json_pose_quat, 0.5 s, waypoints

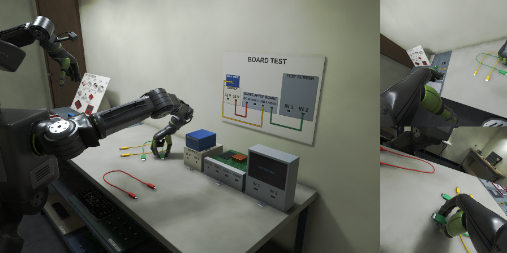R 451 -409 15, -12 0 -99, -26 96 3, 20, tips 15 29 125, 24 62 126, 6 64 125, -10 40 66, -21 39 60. L 355 -68 358, 0 0 -100, -100 0 0, 96, tips 15 12 123, 21 -106 124, 4 -106 125, -13 -107 122, -28 -104 102. Base. Camera -656 -697 521, 94 13 -31, 14 -99 0
{"right": {"position": [0.451, -0.409, 0.015], "rotation": [0.059, 0.133, -0.989, -0.006], "gripper": 0.020, "thumb": [0.015, 0.029, 0.125], "index": [0.024, 0.062, 0.126], "middle": [0.006, 0.064, 0.125], "ring": [-0.010, 0.040, 0.066], "little": [-0.021, 0.039, 0.060]}, "left": {"position": [0.355, -0.068, 0.358], "rotation": [0.000, -0.707, 0.707, 0.001], "gripper": 0.096, "thumb": [0.015, 0.012, 0.123], "index": [0.021, -0.106, 0.124], "middle": [0.004, -0.106, 0.125], "ring": [-0.013, -0.107, 0.122], "little": [-0.028, -0.104, 0.102]}, "base": [0.000, 0.000, 0.000]}

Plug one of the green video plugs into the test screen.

{"right": {"position": [0.451, -0.409, 0.014], "rotation": [0.060, 0.133, -0.989, -0.005], "gripper": 0.002, "thumb": [0.017, 0.051, 0.117], "index": [0.022, 0.050, 0.122], "middle": [0.006, 0.055, 0.122], "ring": [-0.010, 0.040, 0.064], "little": [-0.021, 0.039, 0.058]}, "left": {"rotation": [0.000, -0.707, 0.707, 0.000]}, "base": [0.000, 0.000, 0.001]}
